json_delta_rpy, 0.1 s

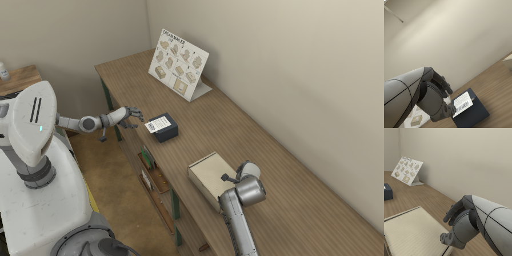R 635 -78 156, 0 42 -91, 91 38 18, 26, tips 15 30 134, 25 71 135, 6 72 135, -11 72 131. L 458 437 139, 67 -3 -74, -74 3 -67, 26, tips 15 -30 134, 25 -72 136, 6 -71 135, -11 -72 131. Base. Camera 130 -509 1056, 40 59 -70, 83 -56 -1

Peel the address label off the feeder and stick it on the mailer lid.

{"right": {"position": {"x": 0.0, "y": -0.4, "z": 0.0}}, "left": {"position": {"x": 7.3, "y": -0.2, "z": -21.3}, "rotation": {"roll": 0.0, "pitch": -2.1, "yaw": 0.0}}}
